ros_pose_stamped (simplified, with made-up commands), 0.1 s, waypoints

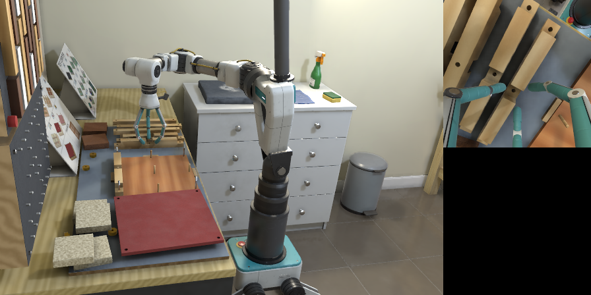R 484 -193 48, 0 0 -100, 0 100 0, 46, tips 0 -30 199, 25 14 199, -25 15 200. Base. Camera 632 1401 784, -25 -87 -43, -97 24 7
pose: {position: {x: 0.4840, y: -0.1935, z: 0.0483}, orientation: {x: -0.002, y: -1.000, z: 0.000, w: 0.002}}
gripper: {position: 0.0455}
thumb: {thumb_x: 0.0000, thumb_y: -0.0296, thumb_z: 0.1993}
index: {index_x: 0.0250, index_y: 0.0144, index_z: 0.1995}
middle: {middle_x: -0.0250, middle_y: 0.0149, middle_z: 0.1996}
base: {forward: 0.0000, left: 0.0000, turn_left: 0.000}

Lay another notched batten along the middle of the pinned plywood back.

pose: {position: {x: 0.4839, y: -0.1904, z: 0.0358}, orientation: {x: 0.001, y: -1.000, z: -0.001, w: 0.000}}
thumb: {thumb_x: 0.0000, thumb_y: -0.0290, thumb_z: 0.1994}
index: {index_x: 0.0253, index_y: 0.0145, index_z: 0.1995}
middle: {middle_x: -0.0253, middle_y: 0.0151, middle_z: 0.1996}
base: {forward: 0.0003, left: 0.0001, turn_left: 0.000}
